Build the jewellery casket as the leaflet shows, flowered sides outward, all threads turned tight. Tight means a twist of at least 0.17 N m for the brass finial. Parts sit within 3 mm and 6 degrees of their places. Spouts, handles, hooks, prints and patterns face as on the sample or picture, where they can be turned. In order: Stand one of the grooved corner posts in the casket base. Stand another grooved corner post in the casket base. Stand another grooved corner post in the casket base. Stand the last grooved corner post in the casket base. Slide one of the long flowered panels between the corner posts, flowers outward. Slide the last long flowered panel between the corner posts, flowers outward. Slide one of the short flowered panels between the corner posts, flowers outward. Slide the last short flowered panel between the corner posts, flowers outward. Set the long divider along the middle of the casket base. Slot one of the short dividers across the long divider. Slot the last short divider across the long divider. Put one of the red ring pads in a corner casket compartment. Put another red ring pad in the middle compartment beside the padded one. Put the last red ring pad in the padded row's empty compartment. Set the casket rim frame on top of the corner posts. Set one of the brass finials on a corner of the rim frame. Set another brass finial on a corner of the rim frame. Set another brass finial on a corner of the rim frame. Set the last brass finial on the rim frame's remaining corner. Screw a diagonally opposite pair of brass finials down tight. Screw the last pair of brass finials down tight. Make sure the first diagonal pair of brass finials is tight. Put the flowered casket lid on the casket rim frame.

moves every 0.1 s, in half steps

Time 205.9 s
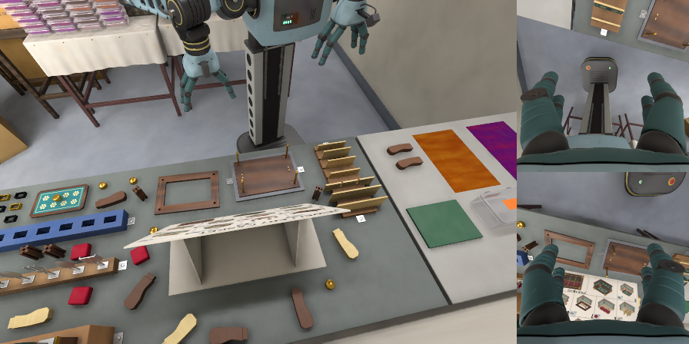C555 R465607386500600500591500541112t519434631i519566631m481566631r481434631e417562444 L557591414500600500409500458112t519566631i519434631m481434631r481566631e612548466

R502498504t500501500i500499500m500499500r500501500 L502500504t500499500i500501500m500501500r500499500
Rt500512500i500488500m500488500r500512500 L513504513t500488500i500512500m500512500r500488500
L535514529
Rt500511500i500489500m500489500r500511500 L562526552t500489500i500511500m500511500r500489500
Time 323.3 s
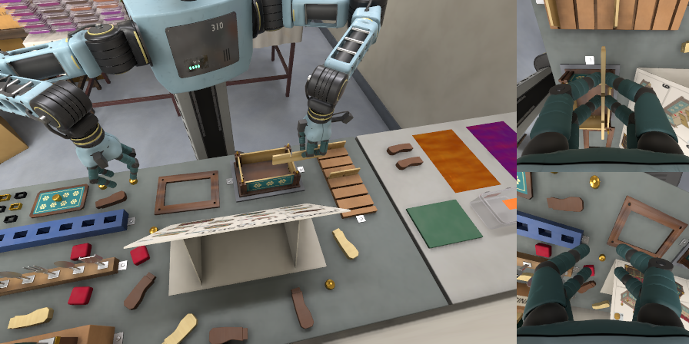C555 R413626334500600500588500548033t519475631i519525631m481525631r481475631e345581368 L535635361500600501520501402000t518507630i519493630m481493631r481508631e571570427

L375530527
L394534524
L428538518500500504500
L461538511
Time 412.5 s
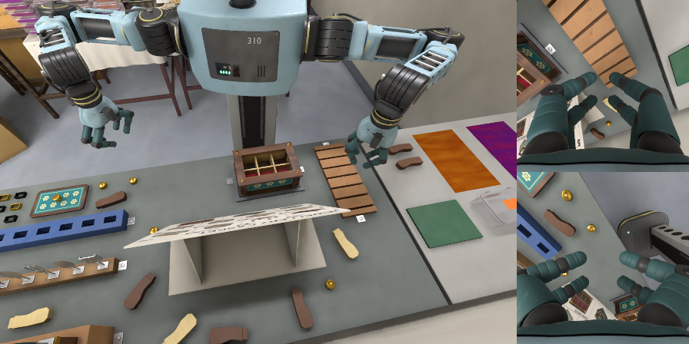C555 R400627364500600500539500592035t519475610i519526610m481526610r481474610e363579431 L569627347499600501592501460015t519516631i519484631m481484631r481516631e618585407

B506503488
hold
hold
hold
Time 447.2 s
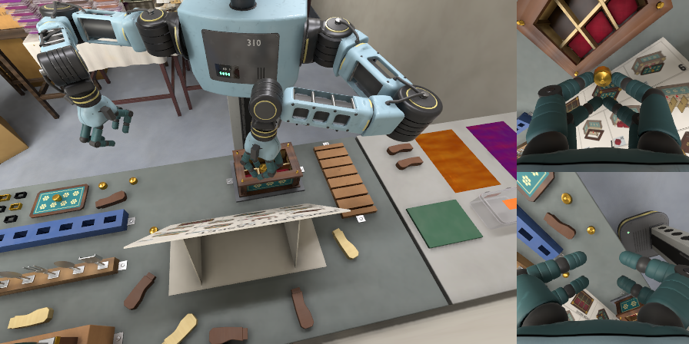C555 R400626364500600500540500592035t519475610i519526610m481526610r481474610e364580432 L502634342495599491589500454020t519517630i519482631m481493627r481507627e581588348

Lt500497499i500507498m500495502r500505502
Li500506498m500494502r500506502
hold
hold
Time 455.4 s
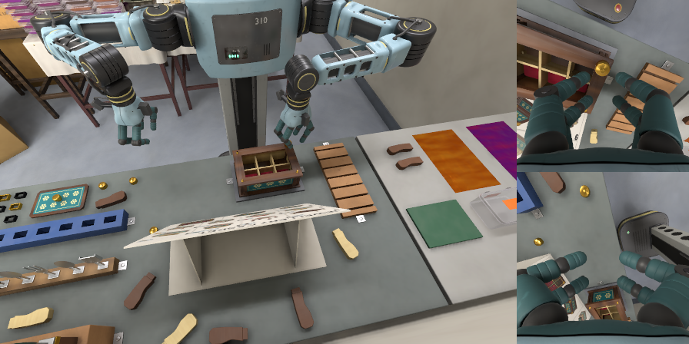C555 R420627365500600500509500600035t519475610i519526610m481526610r481474610e365580418 L527640377501600499585500552032t519524631i519476632m481478630r481522631e597580406

hold
L501498502
hold
Lr500501500
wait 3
L504500503
hold
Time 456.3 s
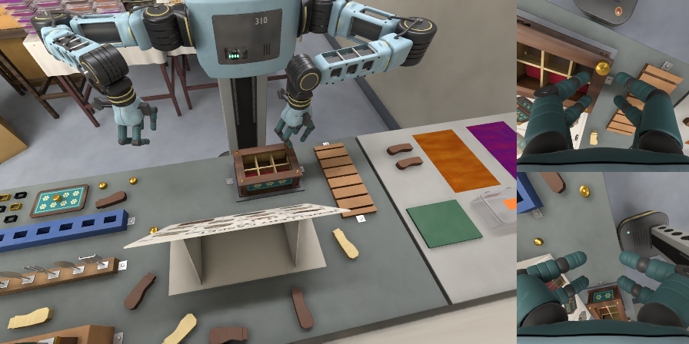C555 R420627365500600500509500600035t519475610i519526610m481526610r481474610e365580418 L527639377500600500585500552032t519524631i519476632m481477631r481524631e598580407

hold
hold
L501500502
Rt500494506i500505506m500505506r500495506
Rt500483517i500517517m500517517r500483517
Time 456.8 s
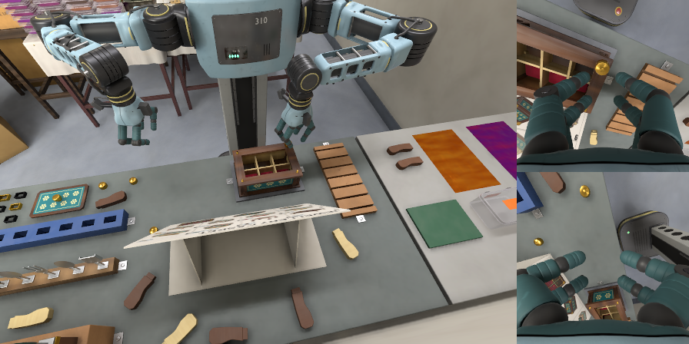C555 R420627365500600500509500600041t519471614i519529613m481529614r481471614e365580418 L528639377500600500585500552032t519524631i519476632m481477631r481524631e598580407

Rt500470520i500531520m500531520r500469520
Rt500468514i500531515m500530515r500470515
Rt500479506i500525506m500525506r500475506
Rt500489500
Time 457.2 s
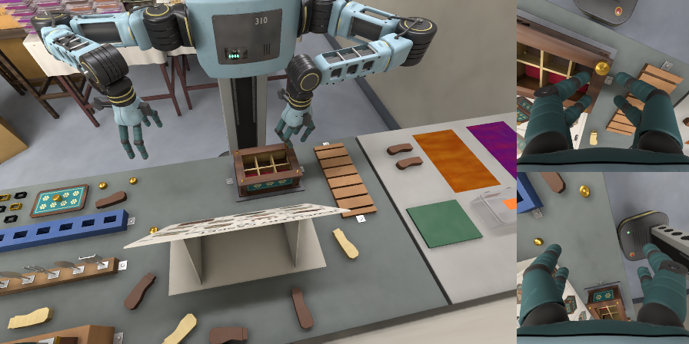C555 R420627365500600500509500600109t519437632i519562631m481562632r481437632e365580418 L528639377500600500585500552032t519524631i519476632m481477631r481524631e598580407

Rr500494499
hold
Rt500505500i500494500m500494500r500506500 L504498503500498500500
Rt500512500i500488500m500488500r500512500 L521496505500490500500
Rt500512500i500489500r500512500 L545490509500478500500
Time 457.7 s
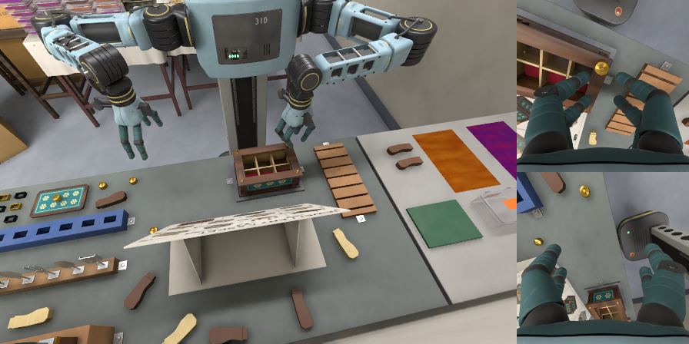C555 R420627365500600500509500600104t519440632i519561632m481561632r481440632e365580418 L528639377500600500584500554032t519524631i519475632m481477631r481524631e599580408

Rt500511499i500489499m500490499r500511499 L575486511500462500500
Rt500511499i500489499m500490499r500511499 L598480518500448500500
Rt500511500i500489500m500489500r500511500 L620476525500436500500
Rt500513500i500488500m500488500r500512500 L631472533500430500500
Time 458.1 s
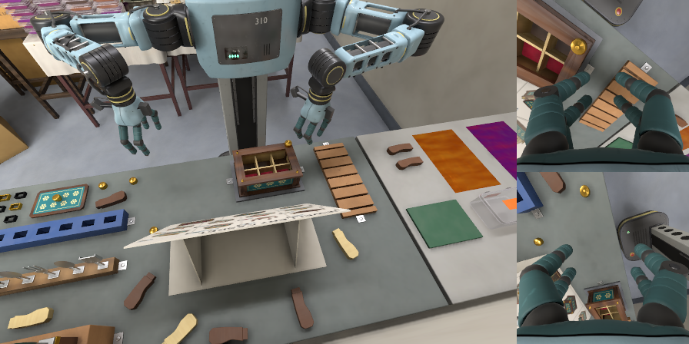C555 R421627365500600500509500600076t519455631i519547631m481548631r481453631e365580418 L543636380500600500567501574032t519524631i519475632m481477631r481524631e608580421

Rt500513500i500488500m500488500r500512500 L635472542500424500500
Rt500512500i500488500m500488500r500512500 L633472551502424499500
Rt500511500i500488500m500488500r500512500 L630472562501422497500
Rt500505500i500489500m500488500r500510500 L623472570502424499500
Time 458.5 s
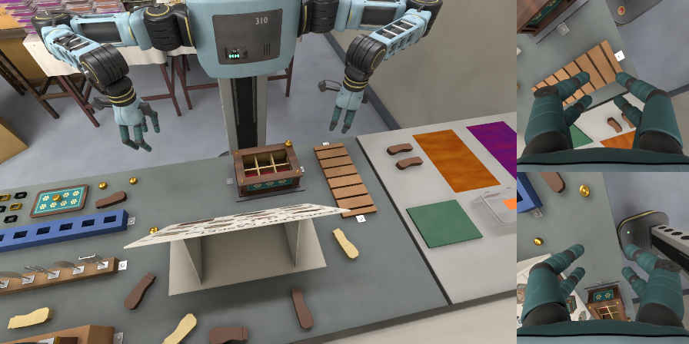C555 R421626365500600500509500600047t519470631i519534631m481534631r481467631e365580418 L566631388499600499528501596032t519524631i519475632m481477631r481524631e617580446

Rt500504500i500495500m500495500r500505500 L609474570502432499500
Rt500501500i500499500r500501500 L593478565502440499500
Rt500507499i500492498m500492498r500509498 L571482552501454497500
Rt500501500i500499500m500498500r500501500 L553486538501466497500
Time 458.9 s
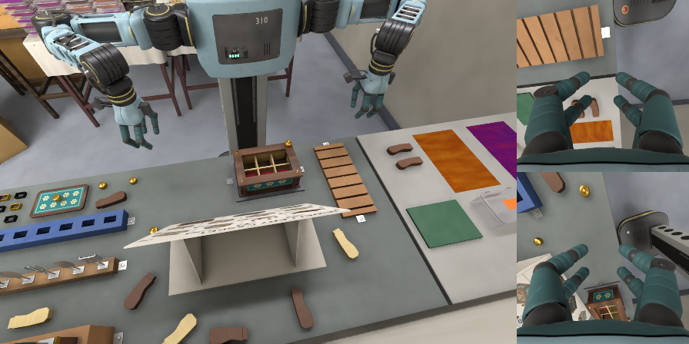C555 R421626365500600500509500600037t519474631i519527631m481528631r481473631e365580418 L583628398499600499492501600032t519524631i519475632m481477631r481524631e616582467

Rt500506499i500490498m500490498r500510498 L530492523501480497500
Rt500498501i500501501m500501501r500498501 L514496511
hold
Ri500504501m500504501r500496501
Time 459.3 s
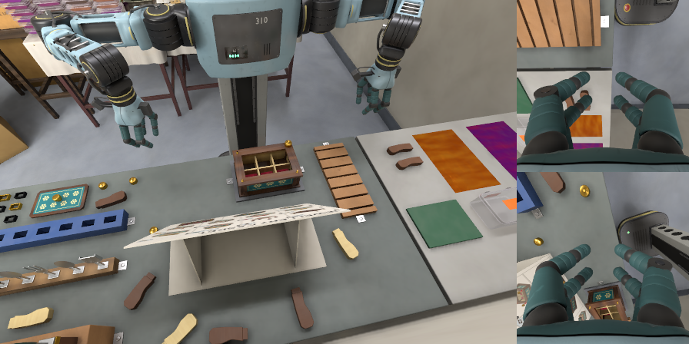C555 R421626365500600500509500600032t519476631i519524631m481524631r481476631e365580418 L587627401500600499483501599032t519524631i519475632m481477631r481524631e615582472

Rt500498500
R499498503
hold
R498500501
R487518497499498498500
R473540491500496496500
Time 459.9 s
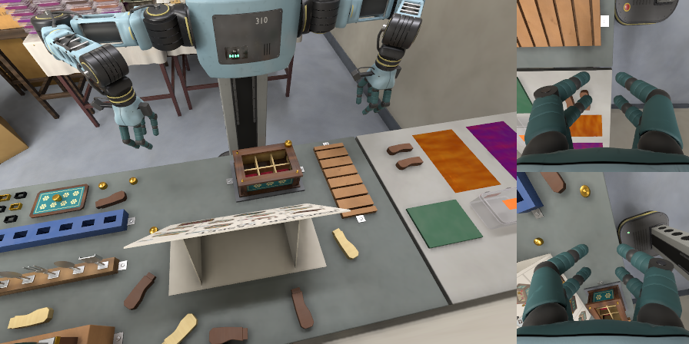C555 R420627365500600500509500600036t519474631i519526631m481526631r481474631e365580418 L587627401500600500483500599032t519524631i519475632m481477631r481524631e615582471

R457566486499494494500
R443584480499492494500
R435598477498490492500
R429604475498490492500
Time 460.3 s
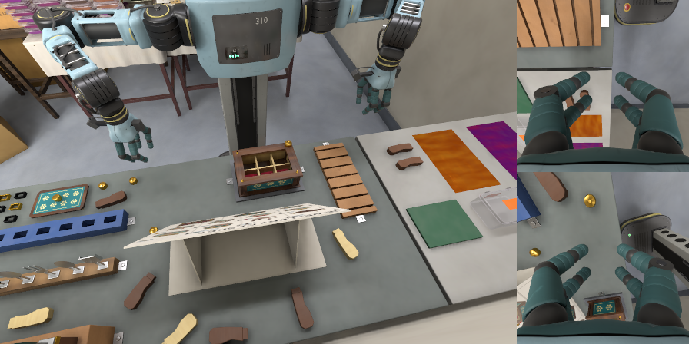C555 R412640361505600500505499600036t519474631i519526631m481526631r481474631e365580423 L587627401500600499483501599032t519524631i519475632m481477631r481524631e615582471

R432600476498492492500
R438590480498492492500
R457574486
R474556493
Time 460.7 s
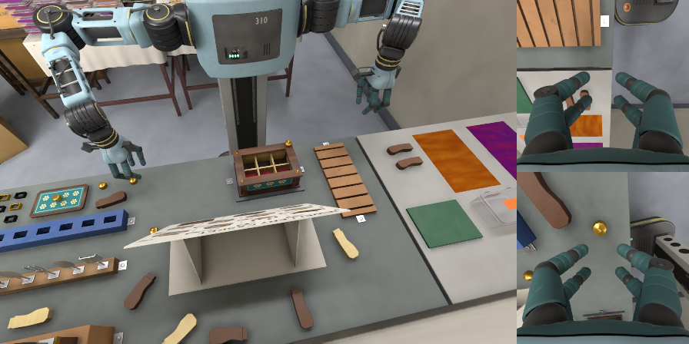C555 R402656357510600501500499600036t519474631i519526631m481526631r481474631e365580423 L587627401500600499483501599032t519524631i519475632m481477631r481524631e615582472

R487534497
hold
hold
hold
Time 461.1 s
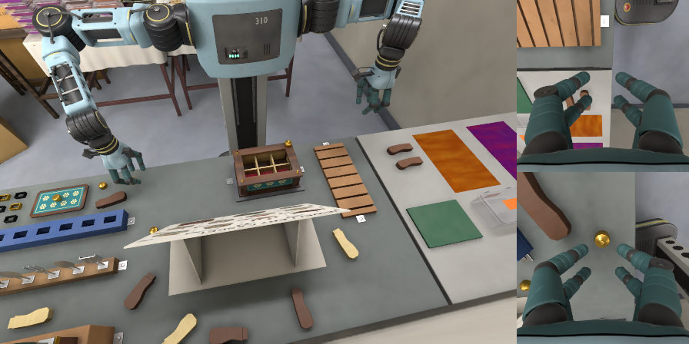C555 R400661357510600500500500600036t519474631i519526631m481526631r481474631e365580422 L587627401500600500483501599032t519524631i519475632m481477631r481524631e615582471

hold
R501512502
R501526502500498500500
R499534503
R498532501t500505500i500495500m500494500r500505500
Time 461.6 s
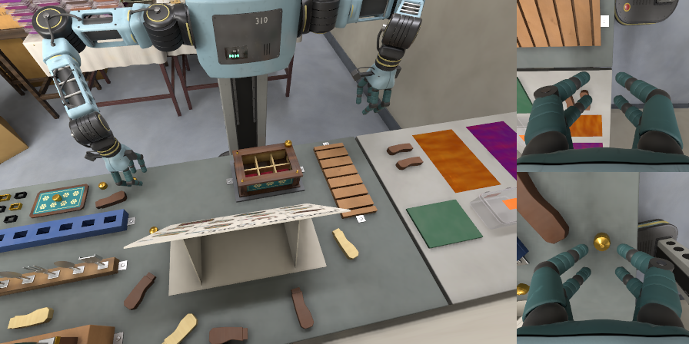C555 R400664357510600500499500600036t519474631i519526631m481526631r481474631e365581421 L587627401500600500483501599032t519524631i519475632m481477631r481524631e615582471

R498522501
R501512502t500505500i500495500r500505500
R501504502t500505500i500495500m500495500r500505500
Rt500502499i500497499m500497499r500503499
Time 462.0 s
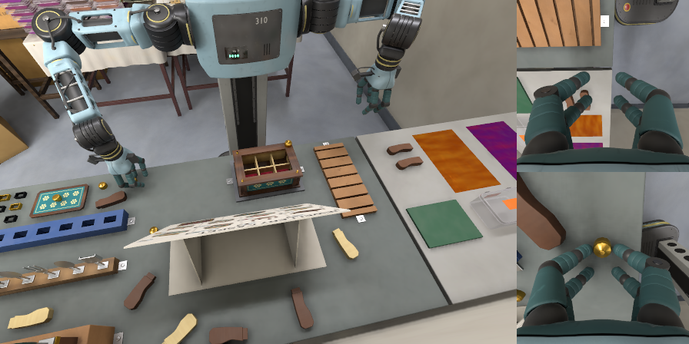C555 R400667357510600500499500600025t519479631i519521631m481520631r481480631e365581420 L587627401500600500483501599032t519524631i519475632m481477631r481524631e615582471

Rt500506499i500492498m500492498r500508498
Rt500508497i500487496m500487496r500512496
R499494503i500489497m500489497r500510497
R499486503t500508497i500488496r500507497
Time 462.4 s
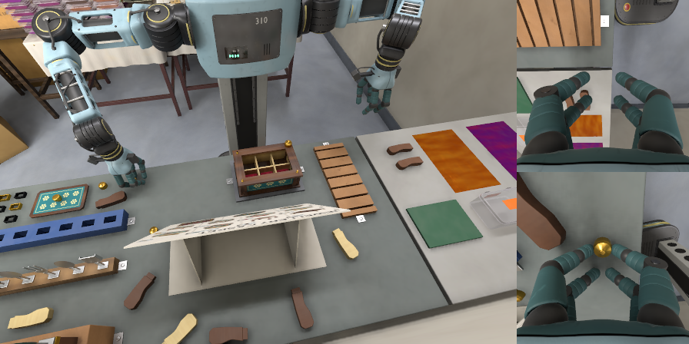C555 R400667357510600500499500600020t519482630i519518631m481509628r481490628e365581420 L587627401500600500483500599032t519524631i519475632m481477631r481524631e615582471

R499468503t500508498r500504499
R501454502t500507498m500498499
R501460502r500501500
Ri500489496m500500499
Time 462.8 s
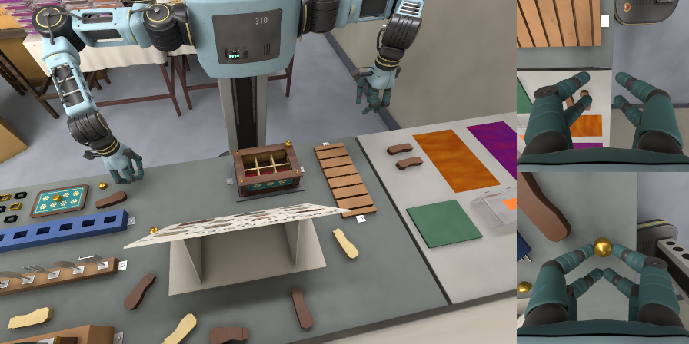C555 R400661357510600500499500600020t519482630i519518631m481507628r481493628e365580422 L587627401500600500483501599032t519524631i519475632m481477631r481524631e615582472

hold
Rt500506499i500490497m500501501r500499501
Rm500501501r500498501
hold
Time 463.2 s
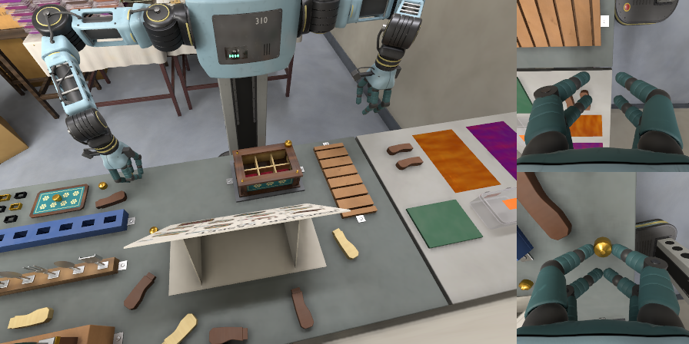C555 R400661357510600500499500600020t519482631i519518631m481508628r481492628e365580422 L587627401500600500483500599032t519524631i519475632m481477631r481524631e615582471

R505484502t500508497i500487496m500497499r500502499
R514460502500498500500r500503498
R537436502498492501500i500486495
R571422502498484501500m500498499
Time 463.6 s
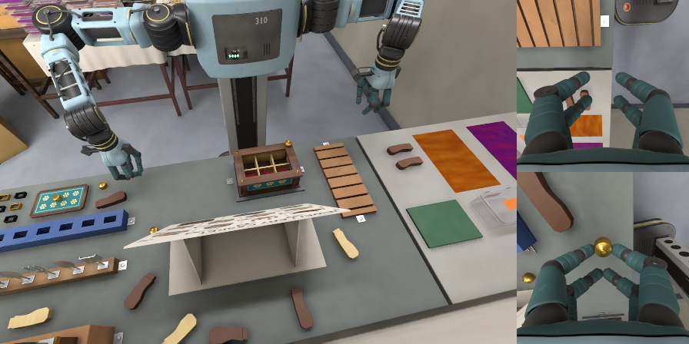C555 R402655357510600500497500600019t519483631i519518631m481507628r481493627e365579423 L587627401500600500483500599032t519524631i519475632m481477631r481524631e615582471

R602424502500476500500
R625432504500472500500
R638442502501468502500
R645450503501466502500
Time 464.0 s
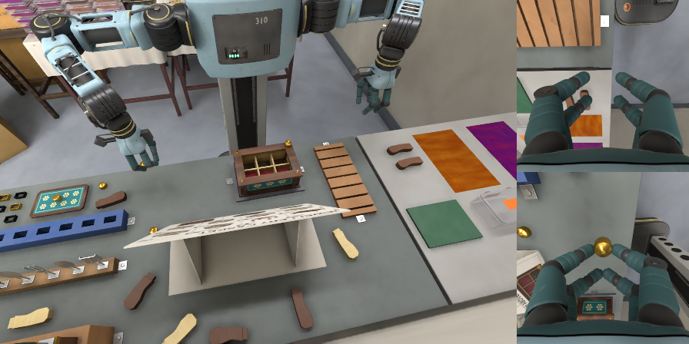C555 R422643357509600501482500598019t519483631i519518631m481507628r481493627e366582413 L587627401500600500483501599032t519524631i519475632m481477631r481524631e615582471

R647456502500466500500e543516377
R648460504500466500500e560510374 Le500502500
R648464504500466500500e573504374
R648464504500466500500e591500374
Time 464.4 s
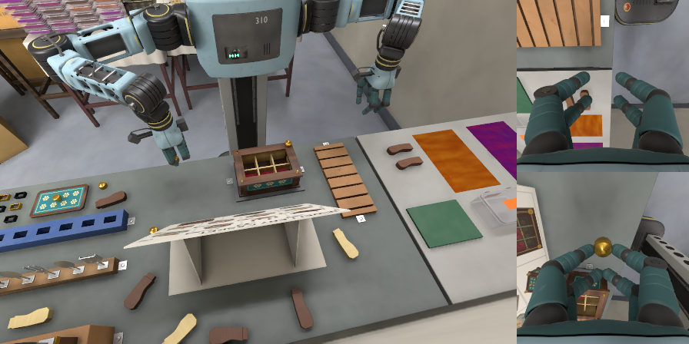C555 R447636357507600503462500593019t519483631i519518631m481507628r481493627e376584392 L587627401500600499483501599032t519524631i519475632m481477631r481524631e615582472

R649466503501466497500
R649466503501466497500
R650470505501466497500
R652476504501466497500
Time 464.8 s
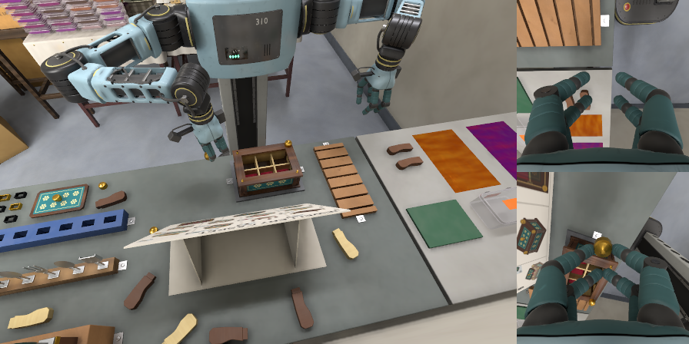C555 R473631358506600505444499583019t519483631i519518631m481507628r481493627e395584372 L587627401500600500483501599032t519524631i519475632m481477631r481524631e615583471

R652484504501466497500
R654492503501466497500e650490447
R654500503501466497500
R651504502501464497500
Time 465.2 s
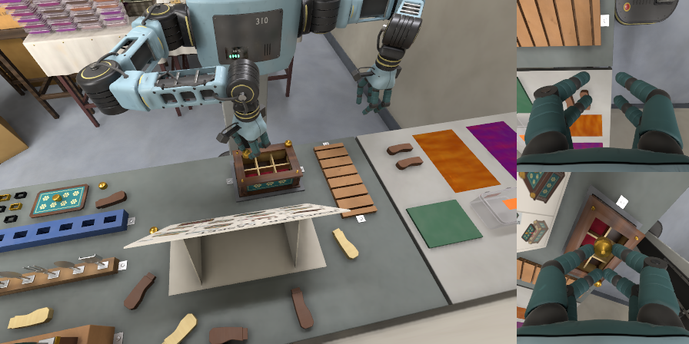C555 R499629358504600508429498570019t519483631i519518631m481507628r481493627e421582362 L587627401500600500483500599032t519524631i519475632m481477631r481524631e615582472

R649514503500466496500
R648524501500466496500
R631544501498470496500
R601564501498476496500
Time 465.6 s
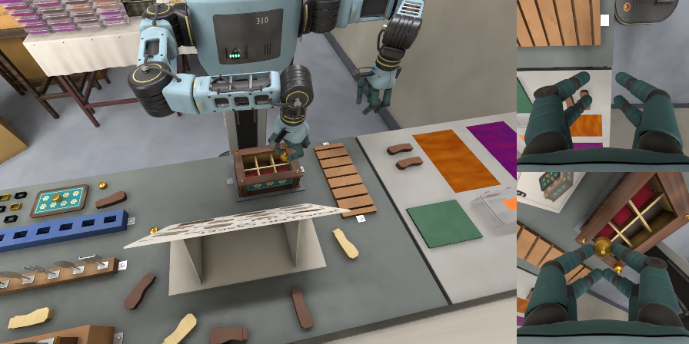C555 R525632359503599510416497554019t519483631i519518631m481507628r481493627e447584362 L587627401500600500483500599032t519524631i519475632m481477631r481524631e615582472

R563574500498486496500
R529570499e532524511
R508552498498498496500e509516504
R499530498e501512502
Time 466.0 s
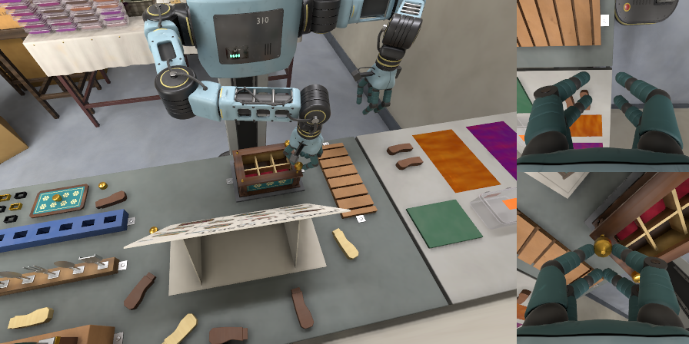C555 R533644359503600509413498549019t519483631i519518631m481507628r481493627e455588365 L587627401500600499483501599032t519524631i519475632m481477631r481524631e615582472

hold
hold
hold
hold
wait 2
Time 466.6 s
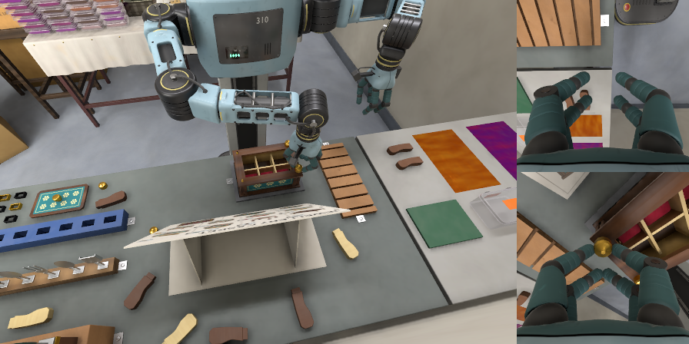C555 R533646358504600509413499549019t519483631i519518631m481507628r481493627e455589365 L587627401500600500483501599032t519524631i519475632m481477631r481524631e615582472

R496498500
hold
hold
hold
R494500501500486500500
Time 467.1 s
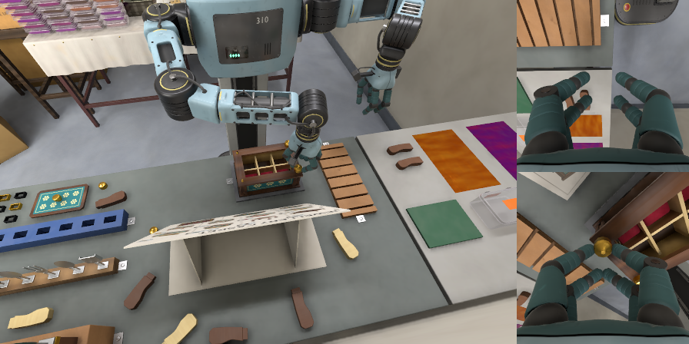C555 R533645358504600509412499548019t519483631i519518631m481507628r481493627e455589365 L587627401500600499483501599032t519524631i519475632m481477631r481524631e615582472

R492504502500474500500
R492506502500472500500
R495508503500478500500
R496508502
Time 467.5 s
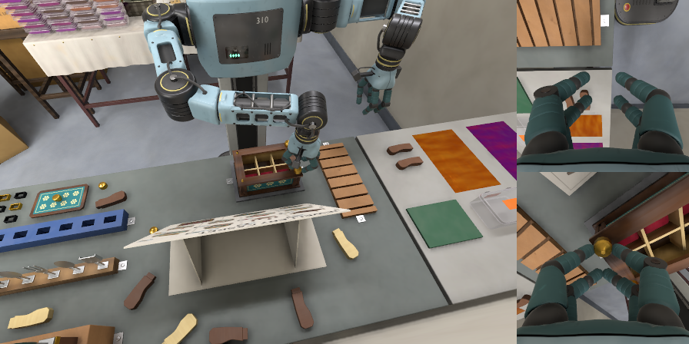C555 R532647358502599510406499535019t519483631i519518631m481507628r481493627e455590365 L587627401500600499483501599032t519524631i519475632m481477631r481524631e615582472

R496508502500496500500
R498504501500512500500
R502502499500530500500
R505500497500554500500
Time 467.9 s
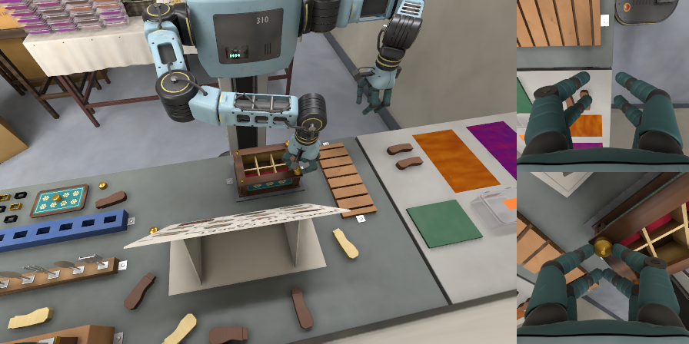C555 R532648358503599510410499543019t518482631i519518631m481507628r481493627e455590365 L587627401500600499483501599032t519524631i519475632m481477631r481524631e615582472

R506498495500576500500e502498499
R509498491500600500500e497496499
R509498487500620500500e499494498
R507498483500632500500
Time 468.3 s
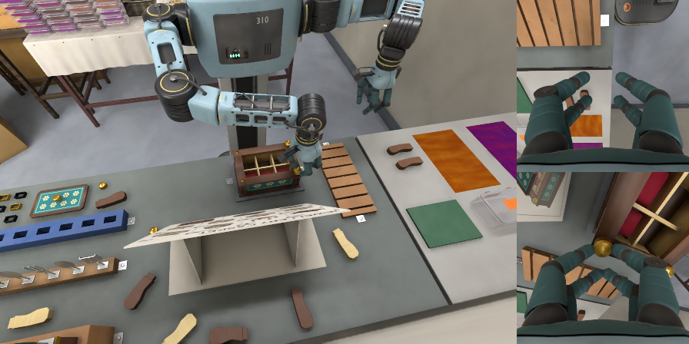C555 R534648356508600506450498587019t518482631i519518631m481507628r481493627e454590365 L587627401500600499483501599032t519524631i519475632m481477631r481524631e615582472

R504498480499636498500
R499498480499636498500
R495498480500638500500
R491498482500638500500
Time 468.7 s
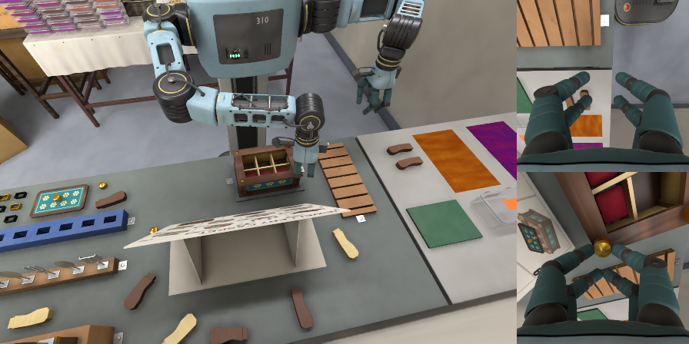C555 R535648352510600498528499596019t518482631i519518631m481507628r481493627e453591365 L587627401500600499483501599032t519524631i519475632m481477631r481524631e615582472

R487498484500638500500e500496500
R484498486500636500500e500494500
R480498488500636500500e503498501 L497498504
R479498493500638500500e501502502
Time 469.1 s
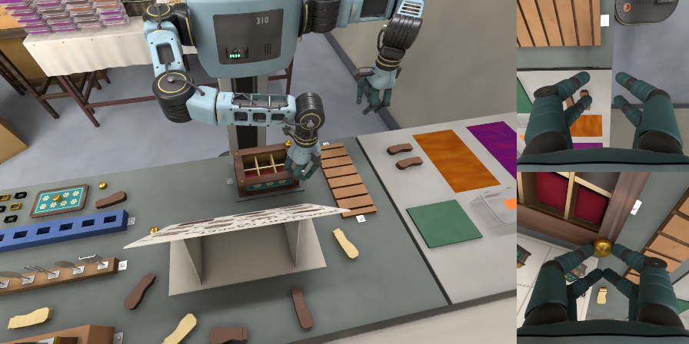C555 R532648349505600492589499546019t518482631i519518631m481507628r481493627e453590364 L587627401500600499483501599032t519524631i519475632m481477631r481524631e615582472

R476498496500638500500e501504502
R476498501500638500500e504506503
R476498505500638500500e504504503
R479498511500638500500
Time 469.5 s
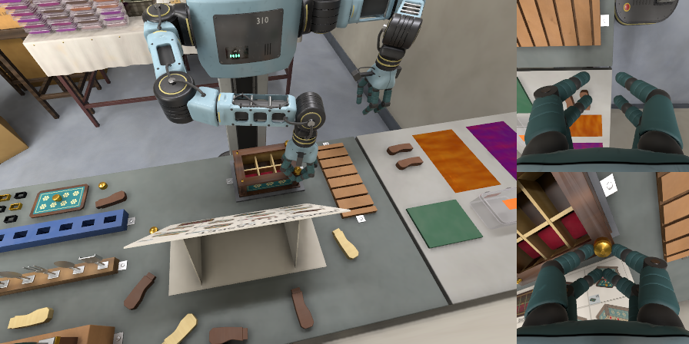C555 R528648349498599490594499466019t518482631i519518631m481507628r481493627e453591365 L587627401500600500483501599032t519524631i519475632m481477631r481524631e615582472

R480498514500636500500
R482498518500636500500
R486498521500636500500
R489500523500638500500e509512504
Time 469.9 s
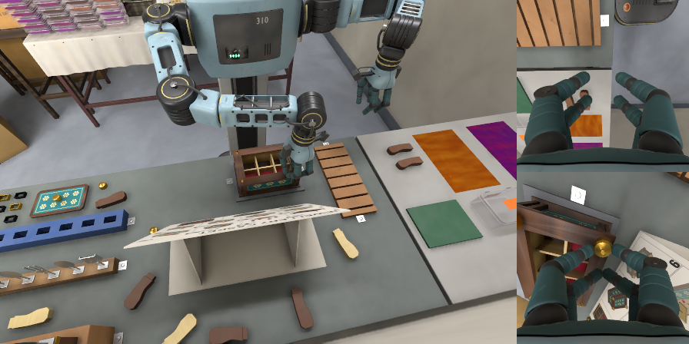C555 R526648352491599495541499409019t518482631i519518631m481507628r481493627e454593365 L587627401500600500483500599032t519524631i519475632m481477631r481524631e615582472

R494498523499638498500
R498498523500638500500
R503498523500636500500
R506498521500636500500
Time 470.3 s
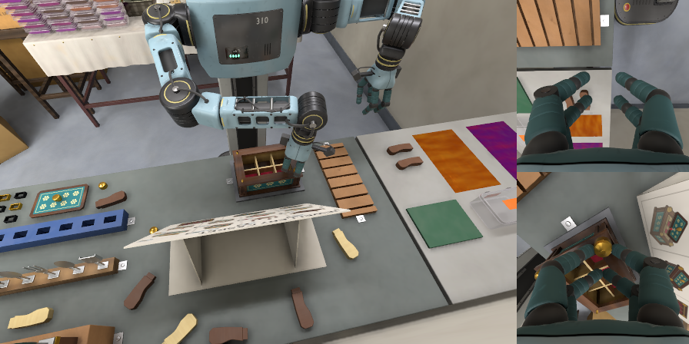C555 R526648356490599503462499408019t518482631i519518631m481507628r481493627e455596366 L587627401500600499483501599032t519524631i519475632m481477631r481524631e615582472

R510500520500638500500e505518506
R514500515500638500500e503512505
R515498512500630500500
R511498508500592500500
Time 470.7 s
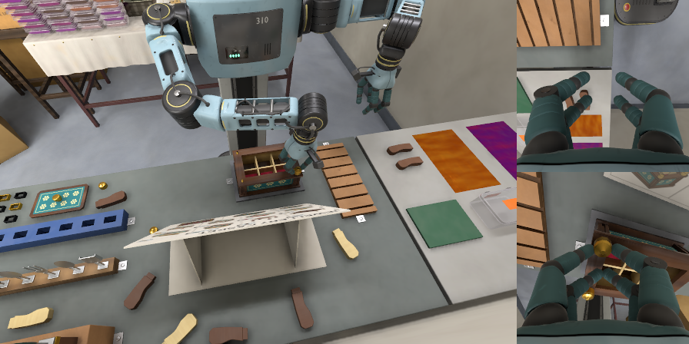C555 R528648358495599509408499462019t518482631i519518631m481507628r481493627e456599367 L587627401500600499483501599032t519524631i519475632m481477631r481524631e615582472

hold
hold
hold
hold
R498498501500504500500t500506498i500489496
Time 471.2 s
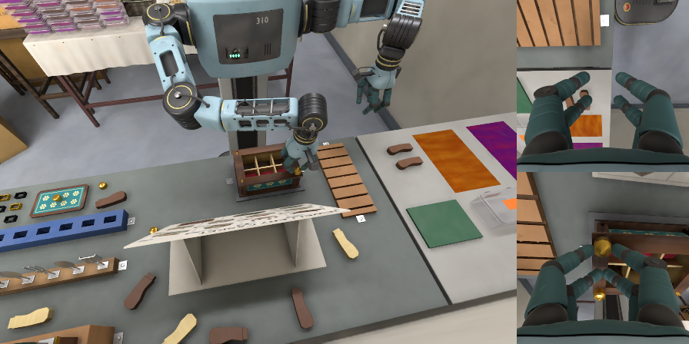C555 R529648359496599510403499474019t518482631i519518631m481507628r481493627e456600367 L587627401500600499483501599032t519524631i519475632m481477631r481524631e615582472

R498498501498506501500t500502500i500496499m500499500r500501500
R498498501500504500500t500499500i500501500m500501500r500499500
R496494502499498498500t500497500i500503500m500503500r500497500
R496478502496496497500t500495499i500505499m500505500r500495500
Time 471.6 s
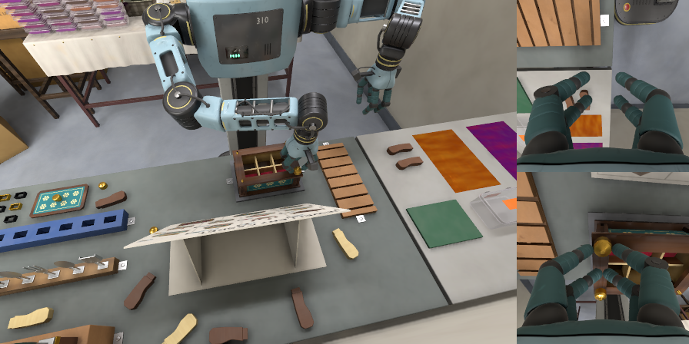C555 R529648359496599509403499475024t518480631i519520631m481508628r481491627e456600367 L587627401500600499483501599032t519524631i519475632m481477631r481524631e615582472

R496460502494496496500t500494500i500506500m500512502r500489502
R497450504487498496500t500497500i500503500m500513503r500488503
R497454504484500495500m500511503r500490503
R497468504486500494500m500507502r500493502
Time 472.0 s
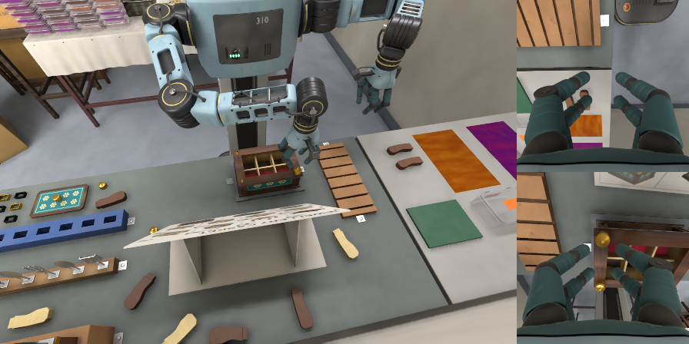C555 R529640359499600502403499474032t518476631i519524631m481521631r481479630e454597366 L587627401500600499483501599032t519524631i519475632m481477631r481524631e615582472

hold
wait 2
Rm500501500
hold
R482496500t500498500i500502500m500503500r500497500
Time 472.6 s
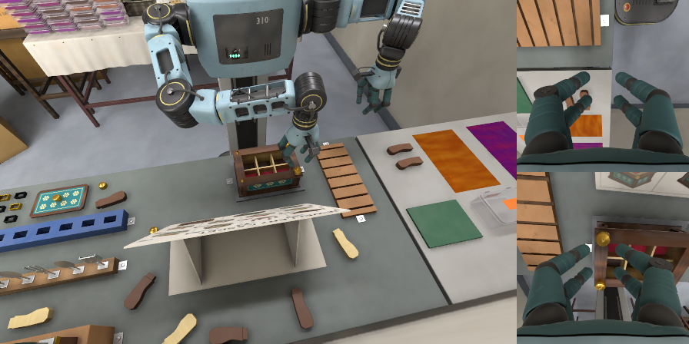C555 R529639359500600500403500474032t518476631i519524631m481523631r481477631e453597366 L587627401500600499483501599032t519524631i519475632m481477631r481524631e615582472

R455490500
R417482499502498499500
R383474499e393502482
R358472498503500501500e370494487
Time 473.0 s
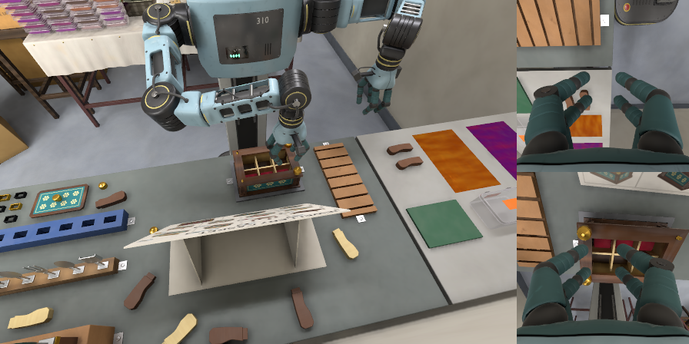C555 R518637358501600500404501474036t518474631i519526631m481526631r481474631e442598363 L587627401500600499483501599032t519524631i519475632m481477631r481524631e615582472

R345476500503504501500e352478496
R339482500504510500500e349480511
R336490500505514502500e344490529
R335498500505520502500e349496547
